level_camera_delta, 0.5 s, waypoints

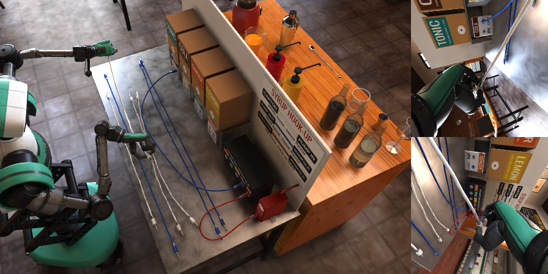R -235 1177 688, 49 55 -68, 80 2 60, 3, tips 17 35 106, 19 59 107, 7 46 62, -10 43 56, -22 42 51. L -516 1191 1352, -14 55 82, -99 -3 -15, 2, tips 17 -35 106, 18 -59 109, 6 -45 62, -10 -44 56, -22 -42 50. Base. Camera 2192, 0 83 56, 100 0 0

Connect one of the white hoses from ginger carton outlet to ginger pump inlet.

R485444496496482494497t500509495i501491495m500500499r500501498l500501499 L474431484507513497498t503477485i505522486m500499500r500500500l500500500 B500500500
